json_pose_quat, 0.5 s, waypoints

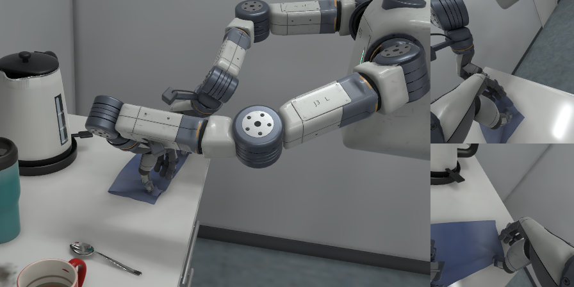R 453 10 29, 5 3 -100, 60 -80 0, 35, tips 15 22 124, 21 72 125, 4 72 125, -12 72 121, -28 74 109. L 465 171 36, -6 -11 -99, 52 85 -13, 34, tips 15 -22 124, 21 -71 125, 4 -71 125, -13 -72 122, -28 -74 109. Camera 310 1036 628, 5 -87 -49, -99 -12 11
{"right": {"position": [0.453, 0.010, 0.029], "rotation": [0.009, -0.949, -0.313, -0.027], "gripper": 0.035, "thumb": [0.015, 0.022, 0.124], "index": [0.021, 0.072, 0.125], "middle": [0.004, 0.072, 0.125], "ring": [-0.012, 0.072, 0.121], "little": [-0.028, 0.074, 0.109]}, "left": {"position": [0.465, 0.171, 0.036], "rotation": [0.012, -0.269, -0.961, 0.063], "gripper": 0.034, "thumb": [0.015, -0.022, 0.124], "index": [0.021, -0.071, 0.125], "middle": [0.004, -0.071, 0.125], "ring": [-0.013, -0.072, 0.122], "little": [-0.028, -0.074, 0.109]}}

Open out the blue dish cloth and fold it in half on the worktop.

{"right": {"position": [0.457, 0.011, 0.027], "thumb": [0.015, 0.023, 0.124], "index": [0.021, 0.071, 0.126], "ring": [-0.012, 0.071, 0.121], "little": [-0.027, 0.073, 0.109]}, "left": {"position": [0.456, 0.166, 0.036], "rotation": [0.016, -0.256, -0.963, 0.080], "gripper": 0.033, "thumb": [0.015, -0.023, 0.125], "ring": [-0.012, -0.072, 0.122]}}
